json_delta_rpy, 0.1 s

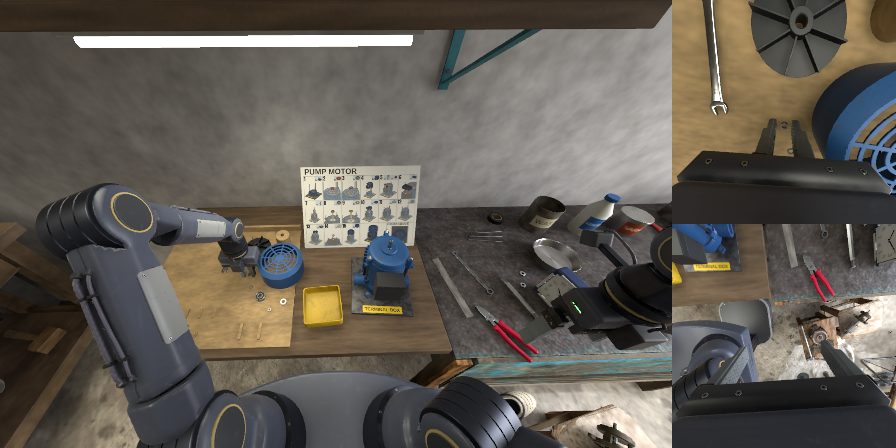R 173 -380 1172, 0 0 -100, 0 -100 0, 104. L 485 282 884, 0 0 -100, 0 -100 0, 21. Base. Camera 52 -3 1576, 69 -2 -73, -3 -100 0

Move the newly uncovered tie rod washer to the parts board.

{"left": {"position": {"x": 0.5, "y": -0.1, "z": 8.6}}}
